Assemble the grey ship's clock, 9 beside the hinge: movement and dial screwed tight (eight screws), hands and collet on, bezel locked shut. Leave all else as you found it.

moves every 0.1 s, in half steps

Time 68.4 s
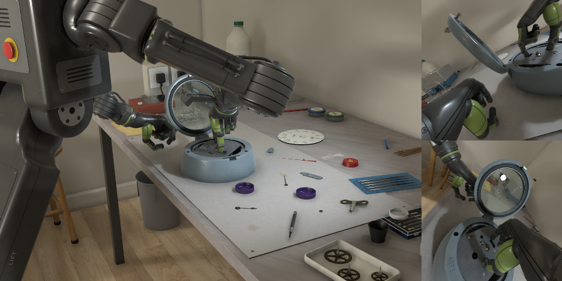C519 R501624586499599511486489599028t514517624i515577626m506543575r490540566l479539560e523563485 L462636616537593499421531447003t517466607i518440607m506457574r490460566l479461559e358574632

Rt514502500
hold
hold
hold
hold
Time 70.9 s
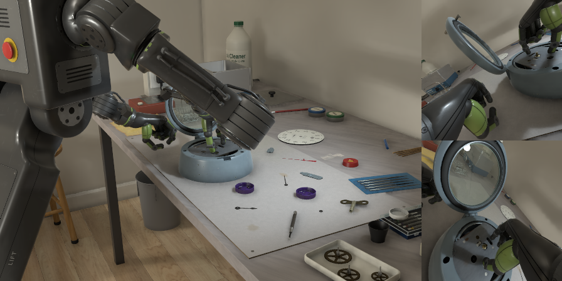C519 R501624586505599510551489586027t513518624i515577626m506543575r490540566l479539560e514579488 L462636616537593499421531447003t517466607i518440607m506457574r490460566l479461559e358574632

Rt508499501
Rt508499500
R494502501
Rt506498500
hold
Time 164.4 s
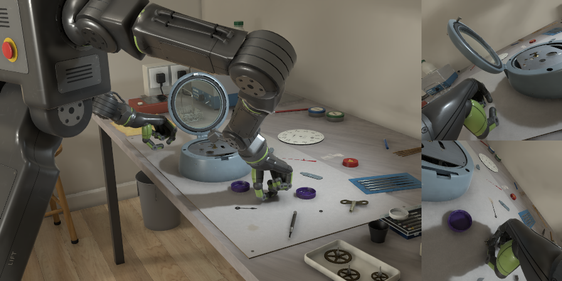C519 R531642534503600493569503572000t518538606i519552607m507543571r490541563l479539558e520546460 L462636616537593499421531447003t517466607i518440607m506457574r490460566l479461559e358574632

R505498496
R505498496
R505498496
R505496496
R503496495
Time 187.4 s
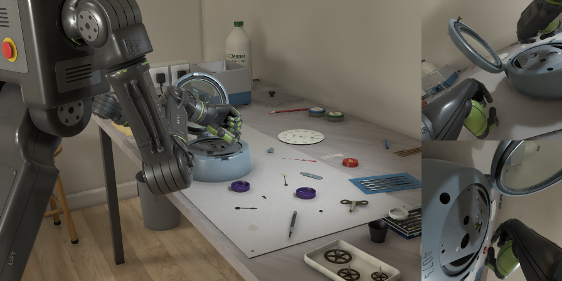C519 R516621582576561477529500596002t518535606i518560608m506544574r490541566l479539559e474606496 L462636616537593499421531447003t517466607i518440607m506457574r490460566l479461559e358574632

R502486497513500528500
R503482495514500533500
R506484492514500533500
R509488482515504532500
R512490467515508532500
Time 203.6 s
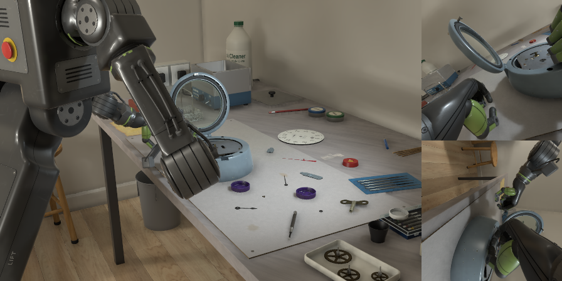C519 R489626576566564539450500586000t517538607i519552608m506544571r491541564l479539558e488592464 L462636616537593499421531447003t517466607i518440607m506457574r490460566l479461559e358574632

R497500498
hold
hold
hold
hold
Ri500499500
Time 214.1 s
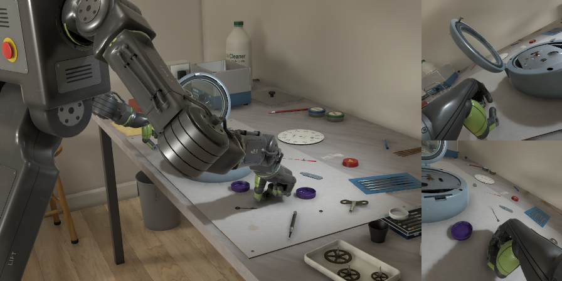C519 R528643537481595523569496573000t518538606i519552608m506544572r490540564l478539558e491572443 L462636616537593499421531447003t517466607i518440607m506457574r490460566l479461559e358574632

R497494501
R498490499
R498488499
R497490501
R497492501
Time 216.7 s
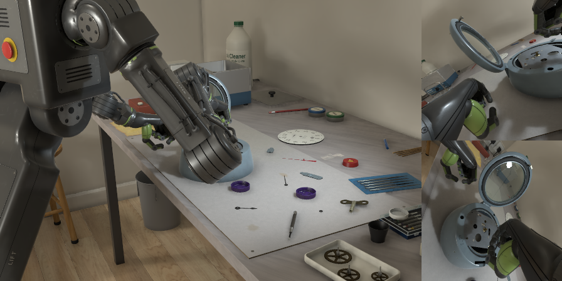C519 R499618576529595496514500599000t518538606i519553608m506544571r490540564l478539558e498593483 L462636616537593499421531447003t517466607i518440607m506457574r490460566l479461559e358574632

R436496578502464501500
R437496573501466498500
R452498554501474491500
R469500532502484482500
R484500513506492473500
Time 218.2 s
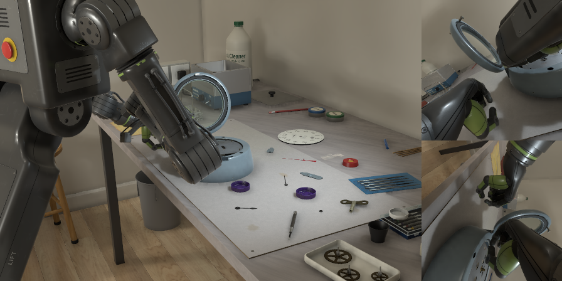C519 R484622593574566510487500599000t518538606i519553608m506544571r490540564l478539558e489600499 L462636616537593499421531447003t517466607i518440607m506457574r490460566l479461559e358574632

hold
hold
hold
R501498498
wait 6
L492498516
L482498534
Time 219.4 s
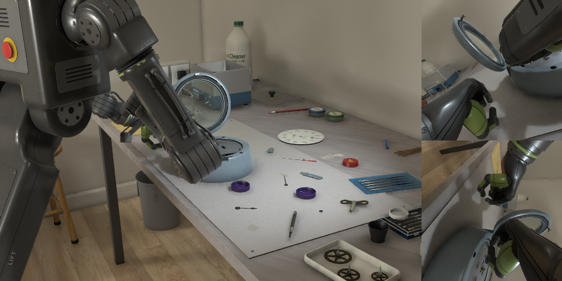C519 R485622593574566510487500599000t518538606i519553608m506544571r490540564l478539558e489600499 L461636618537593499421531447003t517466607i518440607m506457574r490460566l479461559e357574632

L478498540
L478498536
L487498523
hold
hold
hold
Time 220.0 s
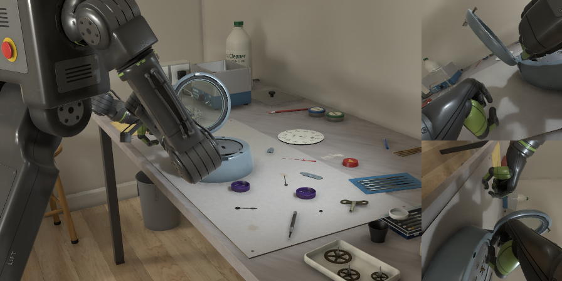C519 R485622593574566510487500599000t518538606i519553608m506544571r490540564l478539558e489600499 L458636625537593499421531447003t517466607i518440607m506457574r490460566l479461559e352570633

hold
hold
L501498496
hold
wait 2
R499504497503508499500
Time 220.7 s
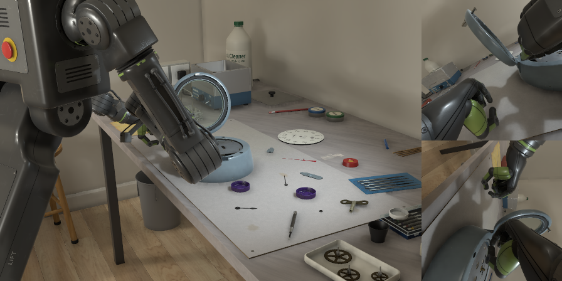C519 R485622593575566510487500599000t518538606i519553608m506544571r490540564l478539558e489600499 L458636625537593499421531447003t517466607i518440607m506457574r490460566l479461559e352571633

R499508497505516496500e484508509
R499510497506518494500
R499508497506518494500
R499508497505518496500
R499504497505516496500
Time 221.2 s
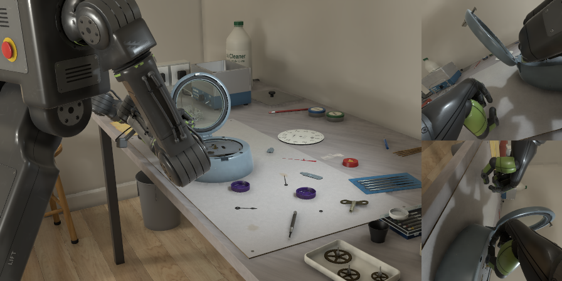C519 R485625593578563500504495600000t518538606i519553608m506544571r490540564l478539558e483603502 L458636625537593499421531447003t517466607i518440607m506457574r490460566l479461559e352571633

R499500497504510498500
R499500497
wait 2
R499500497
hold
R499502497
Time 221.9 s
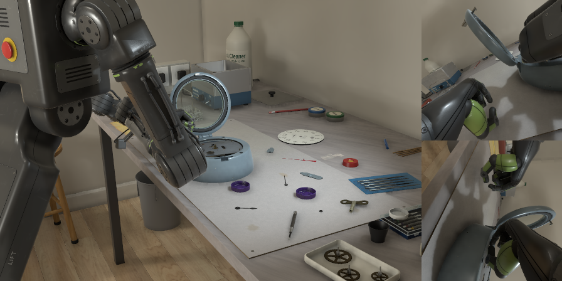C519 R485626593578562499507494600000t518538606i519553608m506544571r490540564l478539558e481604502 L458636625537593499421531447003t517466607i518440607m506457574r490460566l479461559e352571633

hold
hold
hold
hold
R501498498501500510500
R503498499501498520500
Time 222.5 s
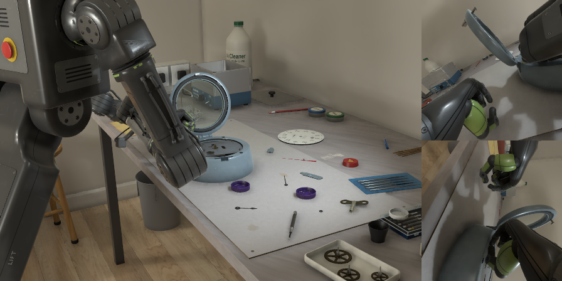C519 R485626593575566499507494600000t518538606i519552608m506544571r490540564l478539558e481604502 L458636625537593499421531447003t517466607i518440607m506457574r490460566l479461559e352571633

R504500498502498523500
R504500498502498523500
hold
R499500497501500506500
hold
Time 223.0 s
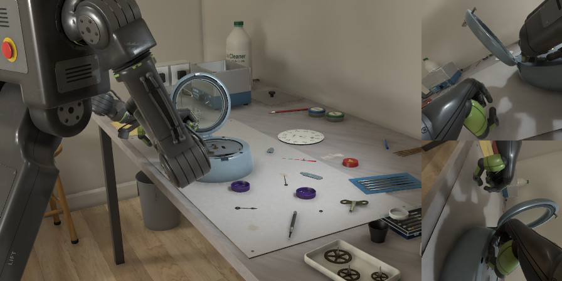C519 R485626593566575501507494600000t518538606i519553608m506544571r490540564l478539558e483603500 L458636625537593499421531447003t517466607i518440607m506457574r490460566l479461559e352571633

hold
R501498498501500510500
R501498498501498520500
R501498498502498526500
R502498497501500524500i500499499
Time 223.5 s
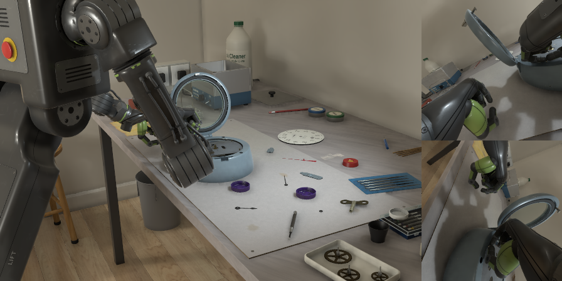C519 R485627593553584502507494600000t518538606i519552608m506544571r490540564l478539558e485602499 L458636625537593499421531447003t517466607i518440607m506457574r490460566l479461559e352571633

R499498497502500516500
Rt500501500
hold
hold
Ri500499500
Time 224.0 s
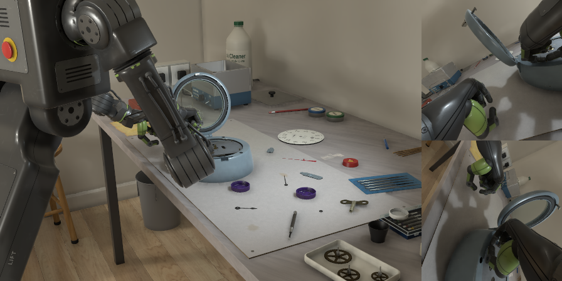C519 R485627593550587502507493600000t517538606i519553608m506544571r490540564l478539558e485602498 L458636625537593499421531447003t517466607i518440607m506457574r490460566l479461559e352571633

Rt500500499i500499500
Rt500498500i500502500
Rt500495500i499505500
Rt500497500
Rt500499500
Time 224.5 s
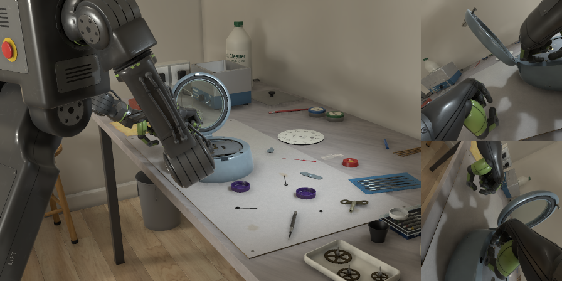C519 R484627593550587502507493600000t517535606i518557608m506544571r490540564l478539558e485602498 L458636625537593499421531447003t517466607i518440607m506457574r490460566l479461559e352571633

hold
Ri500501500
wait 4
R499496497
R498492499
R498484499i499502500m500500501r500500501l500500501
R497478498i500502500m500500502
R497476498i500501500r500500502l501500501
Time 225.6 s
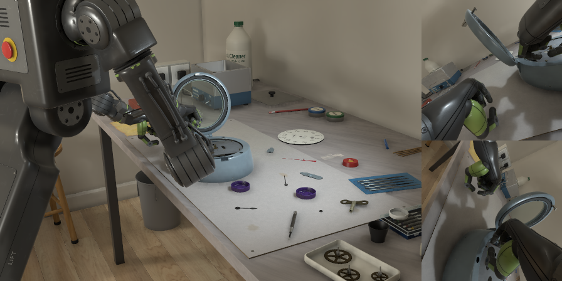C519 R484624593550587502507493600002t517535606i518559608m506544572r490540564l478539558e486602499 L458636625537593499421531447003t517466607i518440607m506457574r490460566l479461559e352571633

R497476498l501500501
R498484499m500500501
Rt500499501
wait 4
R499498497
hold
hold
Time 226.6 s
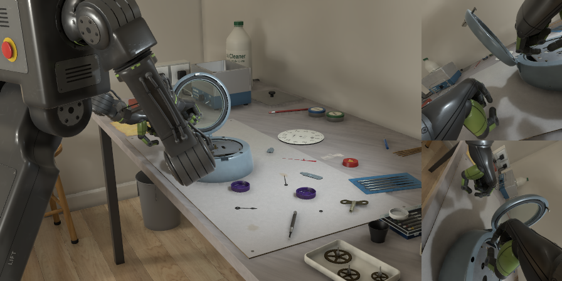C519 R484621593550587502507493600002t517534607i518559608m506544574r490540566l479539559e486602500 L458636625537593499421531447003t517466607i518440607m506457574r490460566l479461559e352571633

R513496494501506513500t500498500i499503500
R527494492505514525500
R534492489506516528500i500502500
R533494486506516528500e517492482
R532494488507516529500
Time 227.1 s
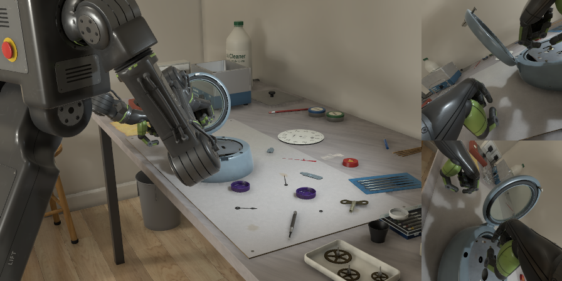C519 R490621590530596501521492598006t517533607i518562608m506544574r490540566l479539559e488600496 L458636625537593499421531447003t517466607i518440607m506457574r490460566l479461559e352571633

R533492491507518529500
R533492491504518529500
R532494488504516529500
R532496488506516528500
R529496488507516526500
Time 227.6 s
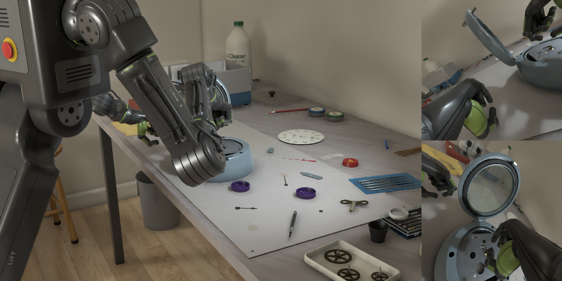C519 R498619588503600504538495593006t517532607i518562608m506544574r490540566l479539559e491599492 L458636625537593499421531447003t517466607i518440607m506457574r490460566l479461559e352571633

R517496492503510517500
hold
R501498498
hold
hold
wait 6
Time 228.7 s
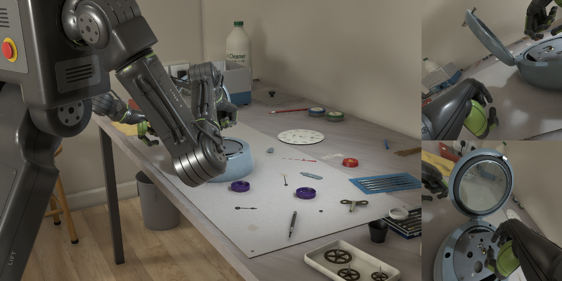C519 R500619587498600505540496591006t517532607i518562608m506544574r490540566l479539559e491599491 L458636625537593499421531447003t517466607i518440607m506457574r490460566l479461559e352571633

R499510497501512498500
R499522494501522498500
R497526493500520500500
R498522496500514500500
R499518497500508500500
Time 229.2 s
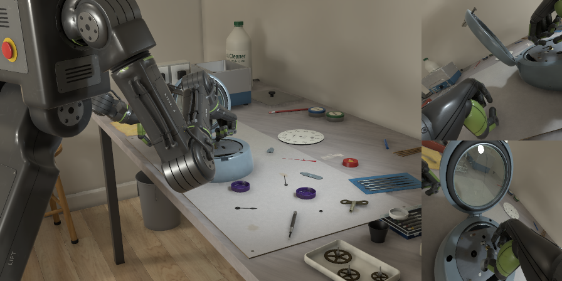C519 R500625587499600505553496585006t517532607i518562608m506544574r490540566l479539559e485601490 L458636625537593499421531447003t517466607i518440607m506457574r490460566l479461559e352571633

R500512500
R500506500
hold
hold
hold
R499498497
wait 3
R500500500
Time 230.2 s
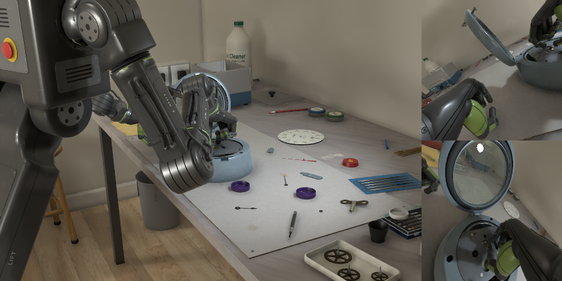C519 R500627587499600505554496584006t517532607i518562608m506544574r490540566l479539559e485602490 L458636625537593499421531447003t517466607i518440607m506457574r490460566l479461559e352571633

R500502500
R500502500
R500500500
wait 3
R500498500
hold
hold
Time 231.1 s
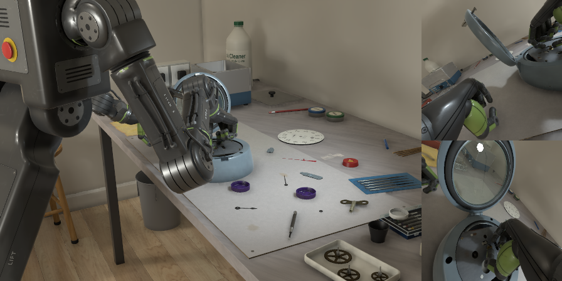C519 R500627587499600505554496584006t517532607i518562608m506544574r490540566l479539559e485602490 L458636625537593499421531447003t517466607i518440607m506457574r490460566l479461559e352571633

hold
hold
hold
R500498500
hold
hold
hold
hold
hold
hold
R500498500
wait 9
R500498500
hold
hold
hold
hold
hold
R500498500t501500499
hold
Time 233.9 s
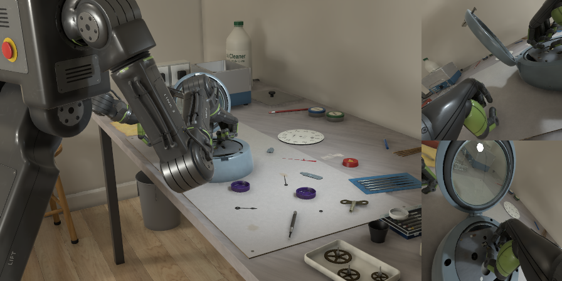C519 R501627588499600505554496584006t518532606i518562608m506544574r490540566l479539559e485602491 L458636625537593499421531447003t517466607i518440607m506457574r490460566l479461559e352571633

hold
hold
hold
Rt499500500
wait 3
R501498498
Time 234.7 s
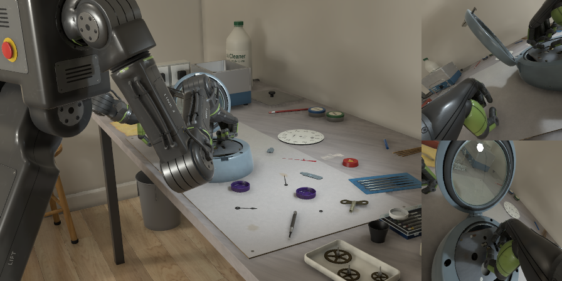C519 R501627588499600505554496584006t517532606i518562608m506544574r490540566l479539559e485602491 L458636625537593499421531447003t517466607i518440607m506457574r490460566l479461559e352571633

hold
hold
R500498500
hold
hold
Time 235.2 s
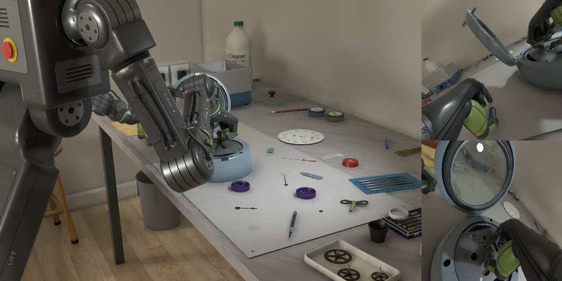C519 R501627588499600505554496584007t517532606i518562608m506544574r490540566l479539559e485602491 L458636625537593499421531447003t517466607i518440607m506457574r490460566l479461559e352571633

hold
hold
R500498500
hold
hold
hold
Rt501501500
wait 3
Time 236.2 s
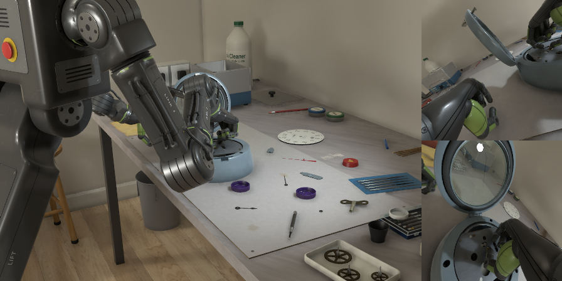C519 R501627588499600505554496584007t518531607i518562608m506544574r490540566l479539559e485602491 L458636625537593499421531447003t517466607i518440607m506457574r490460566l479461559e352571633

R500498500
hold
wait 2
R498494496t500500499i500501499
R496488495i500501500
R496474495
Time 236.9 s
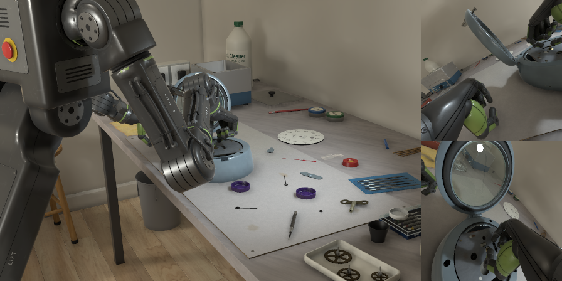C519 R500626588499600505554496584007t518531606i518563608m506544574r490540566l479539559e485602491 L458636625537593499421531447003t517466607i518440607m506457574r490460566l479461559e352571633

R500462493500496500500t500499500
R510464478500486500500
R519474460500474500500
R526486450502466501500
R529494450502464501500
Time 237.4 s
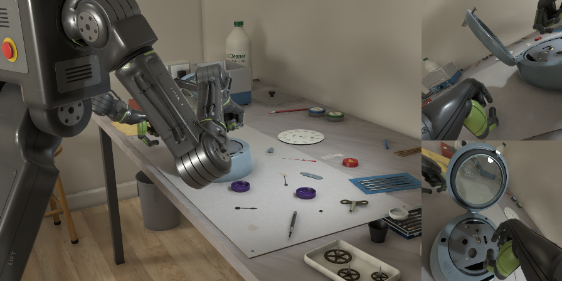C519 R505619579498600506535495594008t518531606i518563608m506544574r490540566l479539559e493596483 L458636625537593499421531447003t517466607i518440607m506457574r490460566l479461559e352571633

R529498450500464500500
R526500450500464500500
R528498451500464500500
R528498451500464500500
R526496450500464500500
